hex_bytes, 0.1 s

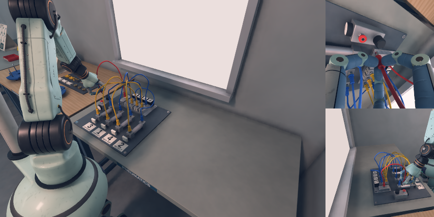R -388 554 922, 30 87 38, 56 -49 67, 9, tips 0 -11 131, 12 5 132, -12 5 132. Base. Camera 693, 0 60 80, 100 1 0

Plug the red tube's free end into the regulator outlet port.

81E78984C8297F27E7FFF800800800800800800800800800800800800
